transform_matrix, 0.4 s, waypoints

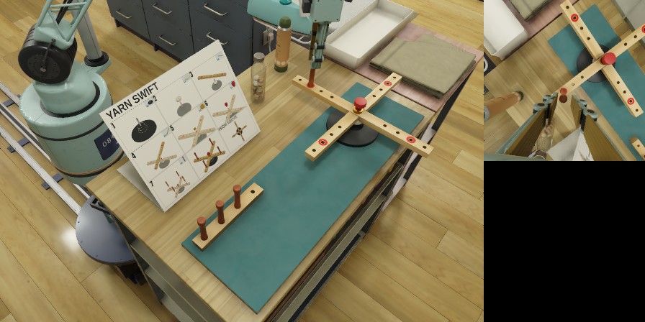R 758 395 221, 2 0 -100, 44 -90 0, 36. Base. Camera 950 -652 995, -25 56 -79, 92 40 0
matrix: 0.900 0.435 0.016 0.758 0.435 -0.900 0.004 0.395 0.016 0.004 -1.000 0.221; gripper: 0.036
base: 0.000 0.000 0.000

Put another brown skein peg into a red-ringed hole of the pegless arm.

matrix: 0.919 0.390 0.057 0.750 0.390 -0.921 0.019 0.317 0.060 0.005 -0.998 0.241; gripper: 0.039
